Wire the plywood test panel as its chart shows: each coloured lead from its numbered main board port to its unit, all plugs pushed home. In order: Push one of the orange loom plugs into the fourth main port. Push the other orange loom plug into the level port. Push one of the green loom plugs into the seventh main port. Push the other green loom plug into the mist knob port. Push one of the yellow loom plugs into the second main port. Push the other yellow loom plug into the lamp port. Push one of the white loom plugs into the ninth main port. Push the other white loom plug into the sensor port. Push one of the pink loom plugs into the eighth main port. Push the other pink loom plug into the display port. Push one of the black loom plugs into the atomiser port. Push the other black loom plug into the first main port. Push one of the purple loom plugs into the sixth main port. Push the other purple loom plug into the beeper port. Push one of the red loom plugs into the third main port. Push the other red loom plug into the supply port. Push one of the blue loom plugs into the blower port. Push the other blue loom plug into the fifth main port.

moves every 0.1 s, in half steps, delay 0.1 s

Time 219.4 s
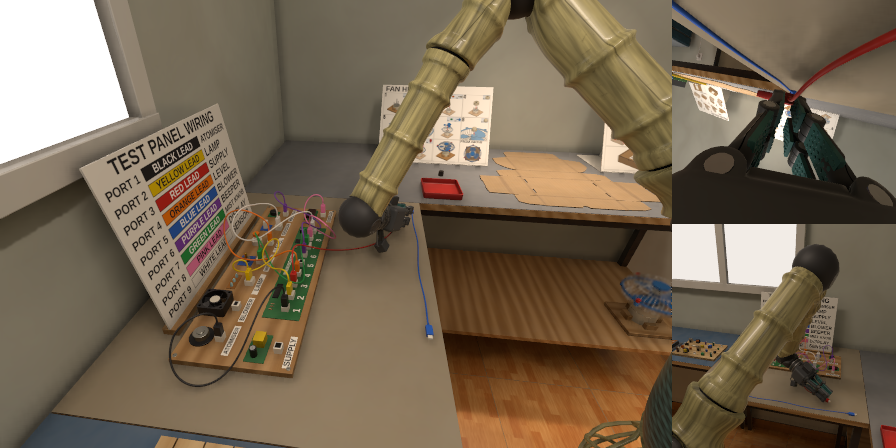C532 R545608438554542573421497561011e580487420

R449442417484524539500e545466501
R442464404482524543500e529476497
R440484398479524543500e515486497
R441494394479524543500e510492498
R442496392481526544500e508494497
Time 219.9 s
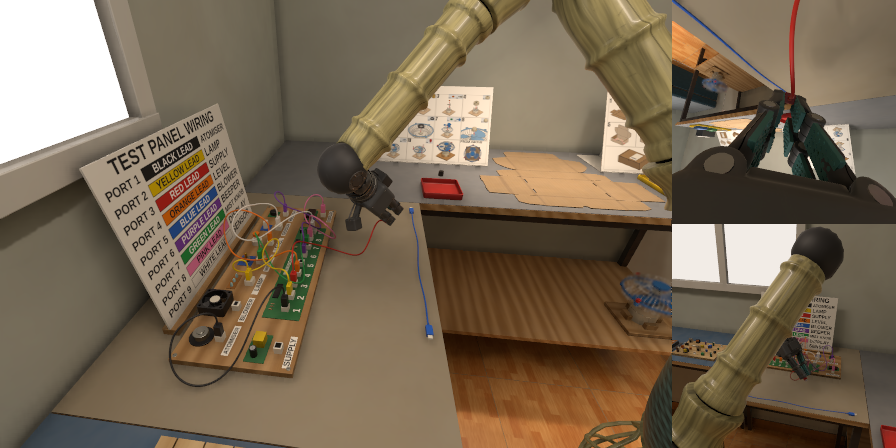C532 R532595415547570554439481577011e590478419

R443498393481526544500e506494497
R442498392478524545500e507492495
R442500392478524545500e506490492
R444502391480524546500e502490488
R442502390480524546500e501488480
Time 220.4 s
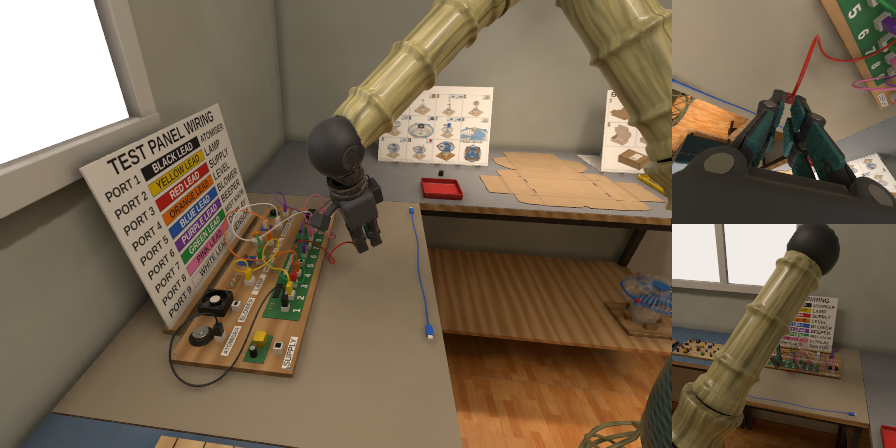C532 R516595386523592531467477592011e591476416

R442504390478524545500e497484471
R443504389478524545500e494480460
R444506391480524546500e492476446
R447508400480522542500e490476434
R448512409482520538500e486476423
